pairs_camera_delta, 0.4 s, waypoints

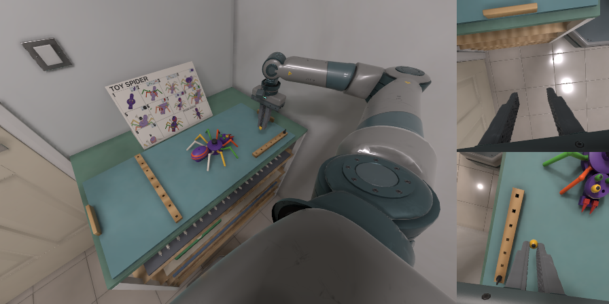R 157 -124 744, 0 66 76, -72 -52 45, 13. L -571 266 381, 0 65 76, 67 56 -48, 50. Base. Head -39 49. Camera 1391, 0 -65 -76

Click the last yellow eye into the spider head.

R: position x=-122 y=-3 z=+2 rotation rx=+0.4 ry=-19.1 rz=-22.0 grip=-13 | L: position x=+0 y=+1 z=+0 rotation rx=+0.5 ry=+0.3 rz=-0.3 | base forward=+0 left=+0 turn_left=+0.0 | head pan=+0.1 tilt=+0.0
